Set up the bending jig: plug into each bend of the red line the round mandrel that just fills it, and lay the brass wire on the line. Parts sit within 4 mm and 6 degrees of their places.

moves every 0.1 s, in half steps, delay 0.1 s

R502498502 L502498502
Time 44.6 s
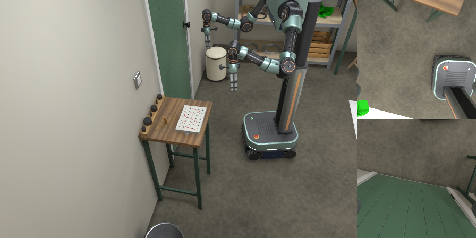C544 R528800772500600500500500400126t500425646i512574647m488574647e604768772 L556776607500600500500500600126t500575645i512426647m488426647e628747591

B501501500
B503505502
B506511504
B510517505
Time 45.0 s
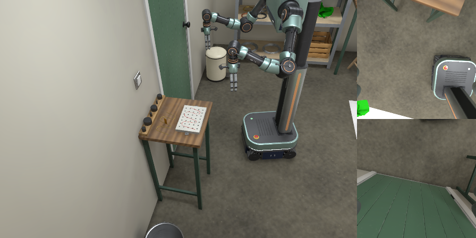C544 R528800771500600500500500400126t500425646i512574647m488574647e603768771 L556776606500600500500500600126t500575645i512426647m488426647e628747590

B513522506
B516527508
B519532510
L504498499 B521537511
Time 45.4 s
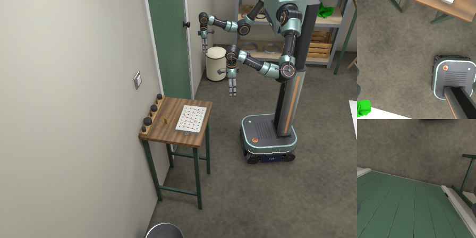C544 R520800757500600500502500400126t500425646i512574647m488574647e596768761 L552776593500600500498500600126t500575645i512426647m488426647e625747580

B523541513
B526545514
B529549515
B530552516
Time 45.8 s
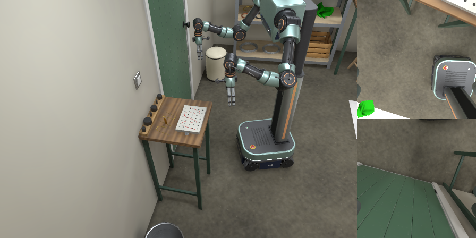C544 R508800734500600500506500400126t500425646i512574647m488574647e585768741 L546776571500600500494500600126t500575645i512426647m488426647e620747561

B532555518
B533558518
B535561519
B535562519
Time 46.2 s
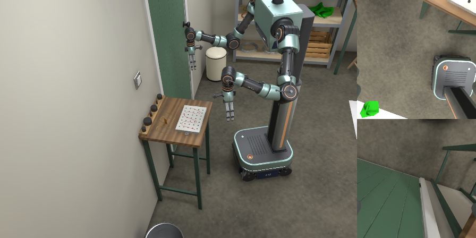C544 R495800705500600500511500401126t500425646i512574647m488574647e570768713 L541776544500600500489500599126t500575645i512426647m488426647e614747536

B536564520
B537565520
B537564520
B538565520
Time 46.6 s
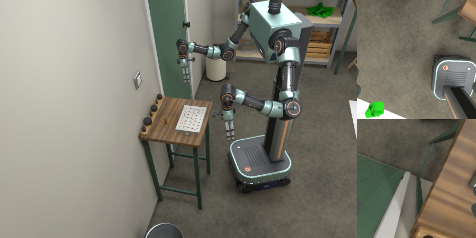C544 R481800668500600500517500401126t500425646i512574647m488574647e555768681 L536776510500600500483500599126t500575645i512426647m488426647e610747506

B536563519
B536563520
B534560519
B533559518
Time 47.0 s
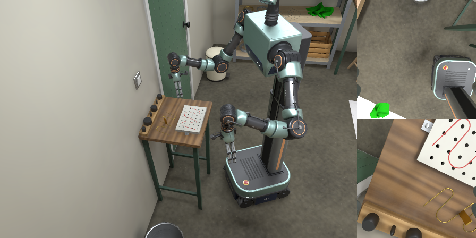C544 R467800624500600500523500403126t500425646i512574647m488574647e542768646 L532776470500600500477500597126t500575645i512426647m488426647e607747475

B532556517
B532554517
B530551516
B527547515
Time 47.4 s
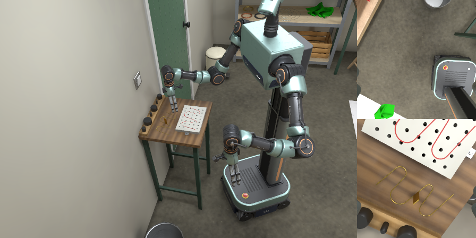C544 R458800590500600500528500404126t500425646i512574647m488574647e532768615 L532776440500600500472500596126t500575645i512426647m488426647e606747448

B524543513
B522537512
B520534511
B517529509
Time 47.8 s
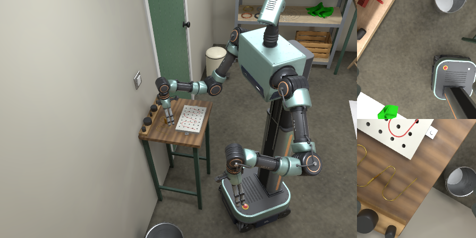C544 R453800564500600500532500405126t500425646i512574647m488574647e525768591 L532776416500600500468500595126t500575645i512426647m488426647e606747426

B514524507
B511519506
B507513504
B504507502
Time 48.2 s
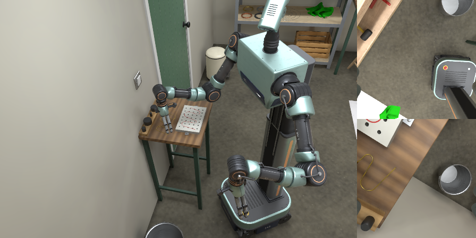C544 R450800551500600500534500406126t500425646i512574647m488574647e521768577 L532776405500600500466500594126t500575645i512426647m488426647e606747415

hold
hold
hold
hold
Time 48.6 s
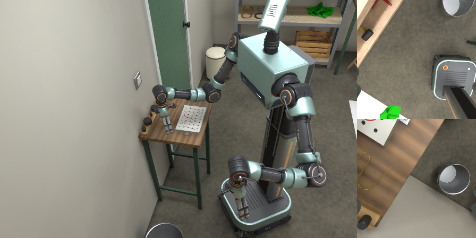C544 R450800549500600500534500406126t500425646i512574647m488574647e521768575 L533776404500600500466500594126t500575645i512426647m488426647e606747413

hold
hold
hold
hold
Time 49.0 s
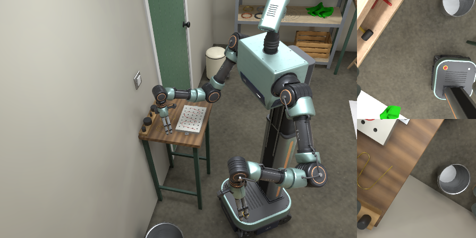C544 R450800549500600500534500406126t500425646i512574647m488574647e521768575 L533776403500600500466500594126t500575645i512426647m488426647e606747413

hold
R496510521501506504500t500506500i500494500m500494500
R488522541501514506500t500512500i500488500m500488500
R483536565502520510500t500511500i500489500m500489500
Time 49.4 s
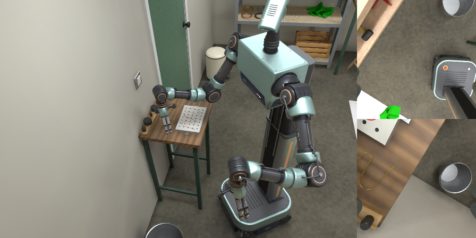C544 R449802551499600501531501405124t500429646i512570647m488570647e521768576 L533776403500600500466500594126t500575645i512426647m488426647e606747413

R481542582503524512500t500509499i500490499m500490499
R480544590501526514500t500507500i500489500m500489500
R481540594501528516500t500506500i500489500m500489500
R486536595501528516500t500506500i500488500m500488500
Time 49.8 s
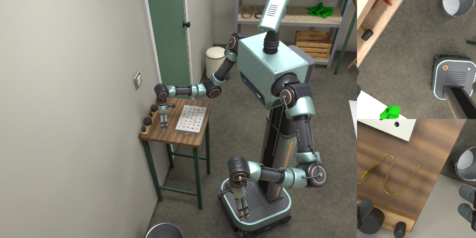C544 R445811568490599503513504401097t500441646i512555647m488555647e524771589 L533776403500600500466500594126t500575645i512426647m488426647e606747413

R486530595502528518500t500507500i500489500m500489500
R487524601502526518500t500507500i500496500m500496500
R487516601500526518500t500508500i500495500m500495500
R489508603500526520500t500509500i500497500m500497500
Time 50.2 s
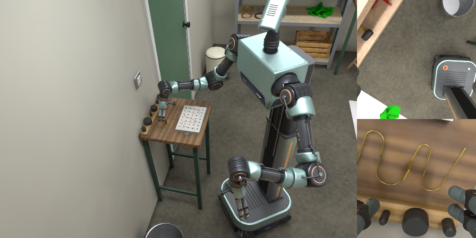C544 R441817589479597508492506400079t500449646i512545647m488545647e528771607 L533776403500600500466500594126t500575645i512426647m488426647e606747413

R490504604498526521500t500501500i500496500m500496500
R491500600498524521500t500510499i500488499m500488499
R491500594498522521500t500502500i500499500m500499500
R494498575497518517500t500503500i500499500m500499500
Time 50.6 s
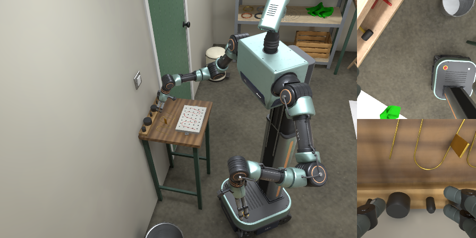C544 R438818611466593512473502404062t500457646i512537646m488537646e533766626 L533776403500600500466500594126t500575645i512426647m488426647e606747413

R496498550496512511500t500499500i500505500m500505500
R498498527497506507500
Ri500503500m500503500
R502498502
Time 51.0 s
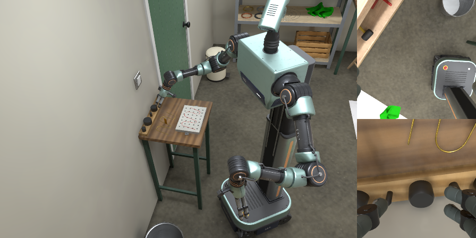C544 R437818621460591513465498406066t500458646i512541646m488541646e536761636 L533776403500600500466500594126t500575645i512426647m488426647e606747413

hold
hold
hold
R504498501
R504498501
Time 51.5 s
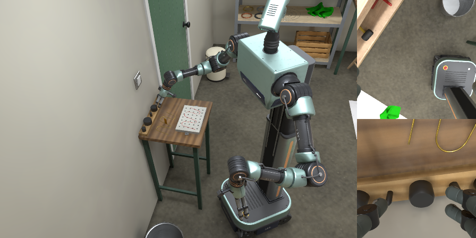C544 R437818621460591513466498406067t500457646i512541647m488541647e536760636 L533776403500600500466500594126t500575645i512426647m488426647e606747413

hold
hold
R484506503t500505500i500495500m500495500
R465514508
R449520511t500501500i500499500m500499500
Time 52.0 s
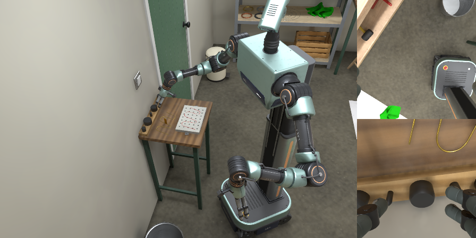C544 R436819621460591513466498406065t500458646i512541647m488541647e536761635 L533776403500600500466500594126t500575645i512426647m488426647e606747413

R443524512502500502500t500505500i500496500m500496500
R459532509t500503500i500497500m500497500
R477540505t500507499i500495499m500495499
R492540502t500501500i500499500m500499500
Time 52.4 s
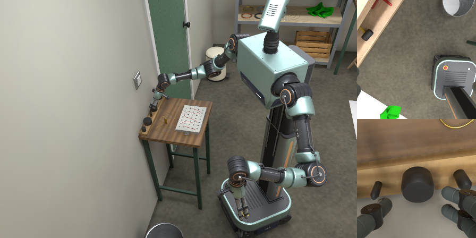C544 R425825623460591514466499406056t500464646i512536647m488536647e527763626 L532776403500600500466500594126t500575645i512426647m488426647e606747413

R500534500t500499500
R502520502
R502506502
hold
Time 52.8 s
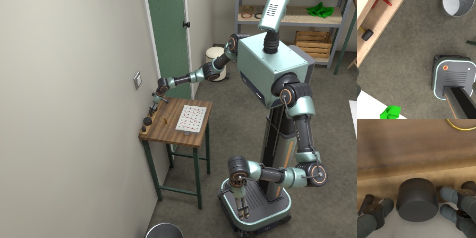C544 R424832623460591514466499406054t500465645i512535647m488535647e525764622 L533776403500600500466500594126t500575645i512426647m488426647e606747413

Rt500504500i500496500m500496500
Rt500505500i500495500m500495500
Rt500505500i500495500m500495500
Rt500505500i500495500m500495500
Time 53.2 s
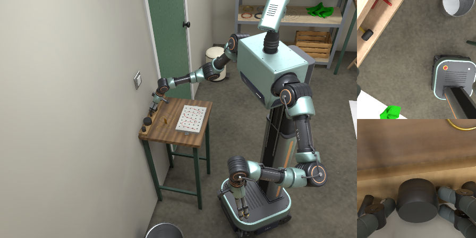C544 R424832623460590514466499406047t500468645i512532647m488532647e525764622 L533776403500600500466500594126t500575645i512426647m488426647e606747413

Rt500503500i500498500m500498500
Rt500509498i500493499m500493499
Rt500516495i500487497m500488497
Rt500517494i500486496m500487496
R502494500t500517495m500487497
R502476500t500515496i500488497m500488497
R502454500m500489498
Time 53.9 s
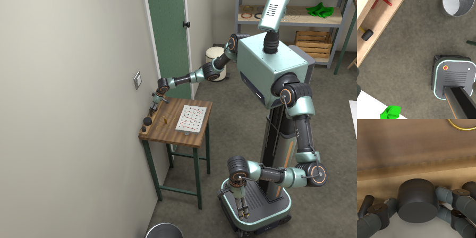C544 R424832623460591514466499406040t500471645i512529646m488528646e525764622 L532776403500600500466500594126t500575645i512426647m488426647e606747413

R510430500t500514497i500489498m500490498
R527422494t500513497
R558442484i500490498
R587474475t500512497m500491498
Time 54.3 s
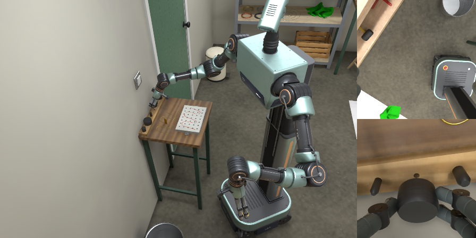C544 R426820623460590514466499406041t500471645i512529647m488529647e528762629 L532776403500600500466500594126t500575645i512426647m488426647e606747413

R599494473t500511497i500491498m500492498
R602496470
R600498470t500510497i500492498
R598498471498500498500
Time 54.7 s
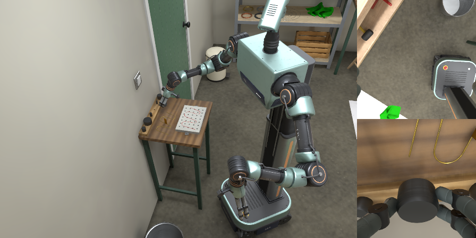C544 R445818617459590514466499406041t500471645i512529647m488529647e543760640 L533776403500600500466500594126t500575645i512426647m488426647e606747413

R596496471m500493498
R598496471
R598498471
R595500474t500511497i500491498m500492498
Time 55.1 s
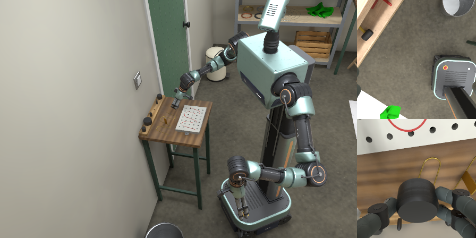C544 R466818611460591513465498406041t500471645i512529647m488529646e555756647 L532776403500600500466500594126t500575645i512426647m488426647e606747413

R575514480t500512497m500491498
R558530484
R530538489
R514538497500498498500
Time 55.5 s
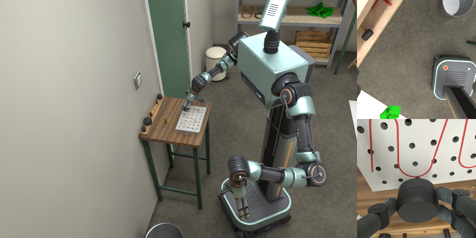C544 R482821606460591513465498406041t500471645i512529647m488529646e568757646 L533776403500600500466500594126t500575645i512426647m488426647e606747413

R502522500
hold
hold
hold
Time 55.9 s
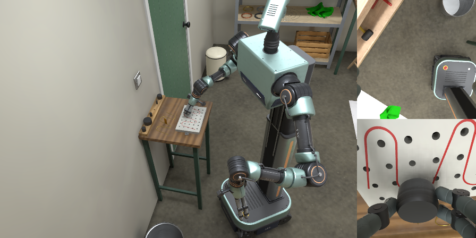C544 R483827605461591513466498406041t500471645i512529647m488529646e572760642 L532776403500600500466500594126t500575645i512426647m488426647e606747413

R504506501
R504518501502500500500
R502524502
R502524502
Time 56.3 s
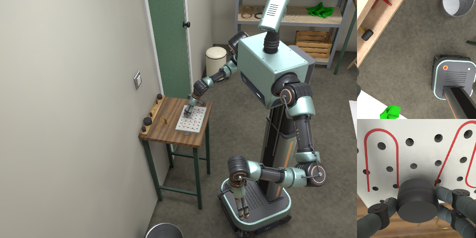C544 R484829606461591513466499406041t500471645i512529647m488529646e573762640 L533776403500600500466500594126t500575645i512426647m488426647e606747413

R504520501t500508498m500497500
Rt500509498i500492498
Rt500511497i500492498m500489498
Ri500491498
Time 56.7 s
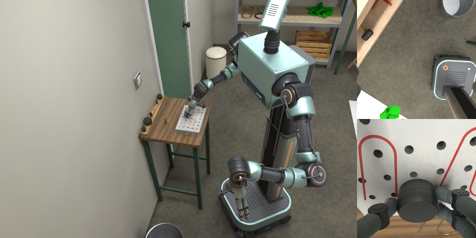C544 R484833605461591513466499406041t500471645i512529646m488530647e574764637 L533776403500600500466500594126t500575645i512426647m488426647e606747413

R502500502t500509498i500493499m500492498
Rt500503500i500498500m500497500
Rt500499500i500501500m500501500
Rt500498500i500502500m500502500
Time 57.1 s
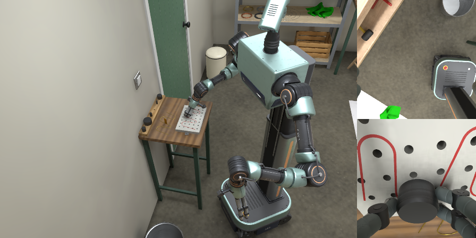C544 R484833605461591513466499406041t500471645i512529647m488529647e574764637 L533776403500600500466500594126t500575645i512426647m488426647e606747413

Rt500497500i500503500m500504500
Rt500496500i500504500m500504500
hold
hold
R500494502
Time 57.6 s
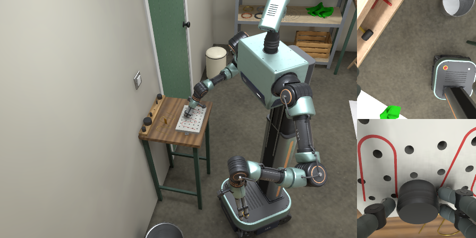C544 R484833605461591513466499406050t500466646i512533647m488534647e574764637 L533776403500600500466500594126t500575645i512426647m488426647e606747413

R500476502t500499500
R498456502t500504500i500496500m500495500
R480444502t500511500i500488500m500488500
R456444503498496500500t500505499i500496499m500496499
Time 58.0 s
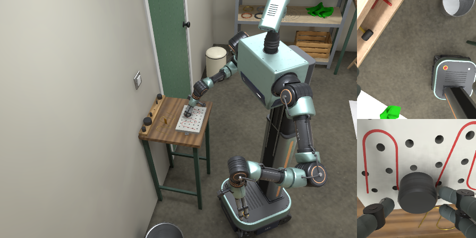C544 R484830605461591513466499406051t500465645i512534647m488534647e572761641 L533776403500600500466500594126t500575645i512426647m488426647e606747413

R425464504498494500500t500502500i500498500m500497500
R405488506500492500500t500501500i500499500m500498500
R399498505498492500500t500509498i500493499m500492499
R399498505498492502500t500503500i500497500m500497500
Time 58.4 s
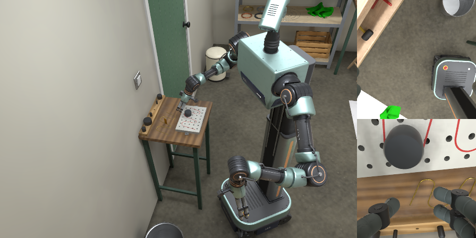C544 R469821606460591511470499405038t500472645i512527646m488527647e559761642 L533776403500600500466500594126t500575645i512426647m488426647e606747413

R401496505498492502500t500501500m500498500
R401496505498492502500t500507498i500494499m500494498
R401498505498492502500t500501500i500498500m500499500
R399498505500492502500t500504499i500497499m500497499
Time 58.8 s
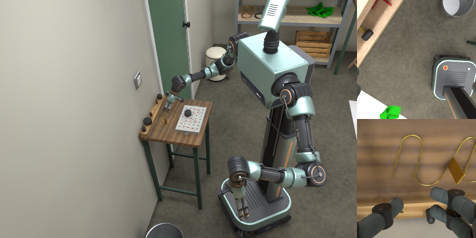C544 R446821607459591508476497403028t500478644i512523646m488522646e544765633 L533776403500600500466500594126t500575645i512426647m488426647e606747413

R399498505500492502500t500497502i500501501m500502501
R409500505498492502500
R435506504498494502500
R462512502500496502500
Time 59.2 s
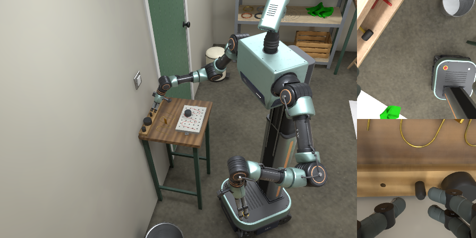C544 R427821608458591505481497402025t500479645i512521646m488521646e528765622 L532776403500600500466500594126t500575645i512426647m488426647e606747413

R486510503
hold
R502498502
hold
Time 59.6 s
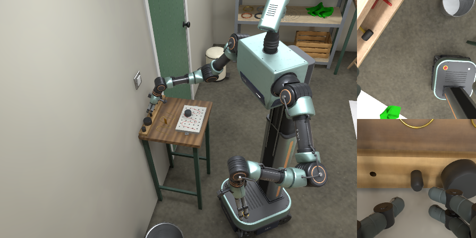C544 R420823608458591504484496401027t500477646i512522647m488522646e523764618 L533776403500600500466500594126t500575645i512426647m488426647e606747413

hold
hold
hold
R500498502
hold
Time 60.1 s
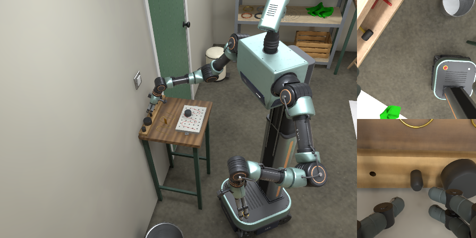C544 R419823608457590504483496401027t500477646i512522647m488522646e523765618 L533776403500600500466500594126t500575645i512426647m488426647e606747413

hold
hold
R502516500t500502499i500499500m500499500
R502534500t500507498i500495499m500496499
R502542502t500503500i500498500m500499500
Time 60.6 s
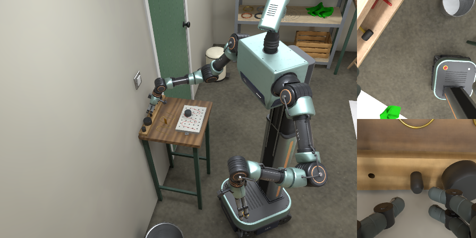C544 R419824608457590504483496401027t500477646i512522647m488522646e523765617 L533776403500600500466500594126t500575645i512426647m488426647e606747413

R502538500t500507498i500495498m500495498
R502520500t500501500i500499500m500499500
R502504502t500498501i500500501m500500501
hold
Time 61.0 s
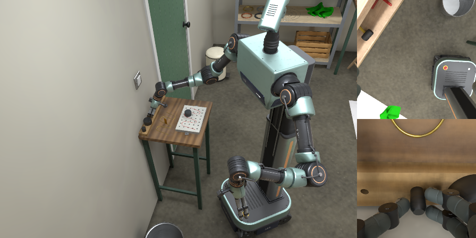C544 R419832608458590504483496401017t500484644i512517645m488518645e522766615 L532776403500600500466500594126t500575645i512426647m488426647e606747413

Rt500502501i500497501m500498501
Rt500504500i500495500m500495500
Rt500505500i500494500m500495500
Rt500504500i500495500m500495500
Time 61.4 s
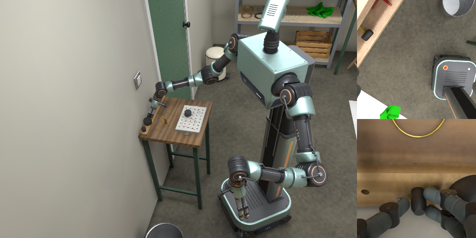C544 R419832608457590504483496401016t500484645i512516647m488517647e522766615 L533776403500600500466500594126t500575645i512426647m488426647e606747413

Rt500502499i500497499m500498499
Rt500507497i500494497m500495498
Rt500511495i500491496m500493497
Rt500511495i500491496m500493497
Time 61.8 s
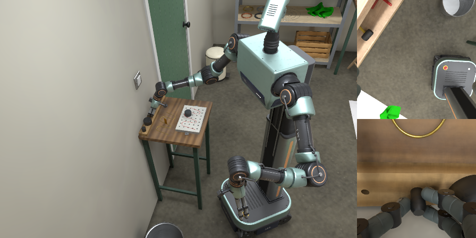C544 R419832608457590504483496401010t500486645i512513647m488513646e522766615 L533776403500600500466500594126t500575645i512426647m488426647e606747413

R502494500t500512495i500490496m500492497
R502474500t500509497i500491497m500494498
R504452501
R514434499
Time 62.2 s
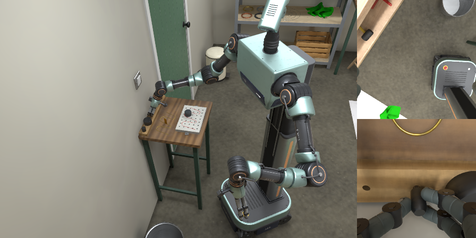C544 R419829608457590504483496401009t500487645i512513647m488512646e523765615 L532776403500600500466500594126t500575645i512426647m488426647e606747413

R533430493t500510496
R562450485498500498500t500511495i500489496m500493497
R589482477497500497500t500513494i500488495m500492497
R603496474m500491497
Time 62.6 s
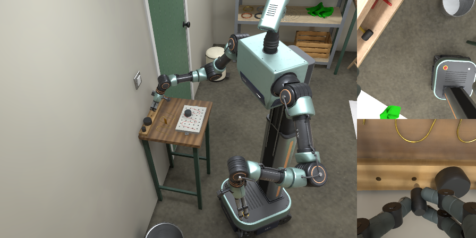C544 R429818605458591503483496401008t500487645i512513647m488512646e529765623 L532776403500600500466500594126t500575645i512426647m488426647e606747413

R605498474497498497500i500487495
R605500474
R602500472
R599500473497500497500
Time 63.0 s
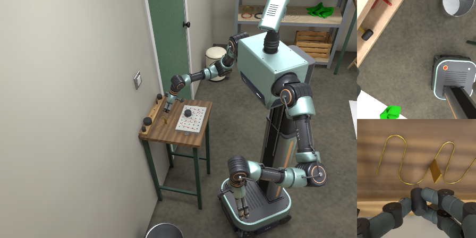C544 R451818599459591502484495401008t500488645i512513647m488512646e545766632 L533776403500600500466500594126t500575645i512426647m488426647e606747413

R600500472
R601500474
R603500474497500497500
R601498474
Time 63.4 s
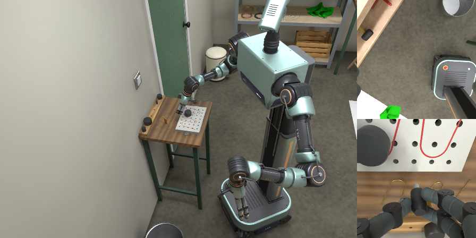C544 R470818594460592501484494401008t500488645i512513647m488512646e560765637 L533776403500600500466500594126t500575645i512426647m488426647e606747413

R597502475499498496500
R579516479
R560532485498500498500
R535542491498500498500
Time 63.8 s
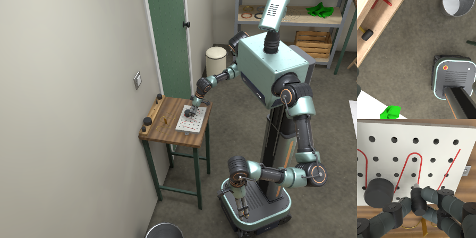C544 R491820588463593500485493401008t500488645i512513647m488512646e577765634 L533776403500600500466500594126t500575645i512426647m488426647e606747413

R514540497
R502526502t500508496i500491496m500495498
hold
hold
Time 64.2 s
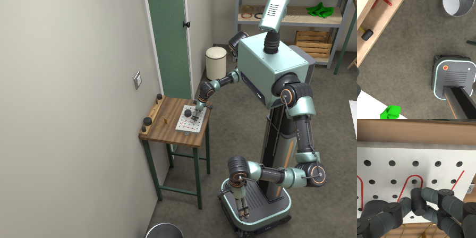C544 R494827587463593499484493401008t500487645i512513647m488512646e584767628 L533776403500600500466500594126t500575645i512426647m488426647e606747413

Rt500509497
hold
R502504502
R502512502500500502500
